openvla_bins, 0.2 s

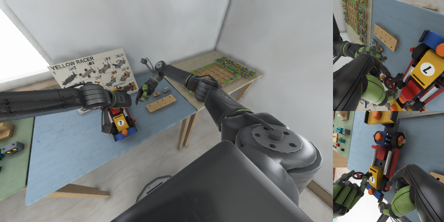R -147 -52 605, -22 87 -45, -66 21 72, 26, tips 15 19 124, 15 75 125, 6 44 74, -10 40 66, -21 39 60. L -231 -27 552, -54 8 84, -82 17 -54, 18, tips 15 -24 124, 16 -69 125, 6 -45 63, -10 -43 56, -22 -42 51. Base. Camera 589, 0 -62 -78

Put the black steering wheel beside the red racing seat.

128 128 128 128 128 128 70 128 128 128 128 128 128 128 128 128 128 128 128 128 128 128 109 124 131 106 124 115 7 128 128 128 128 128 128 128 128 128 128 128 128 128 128 128 128 128 128
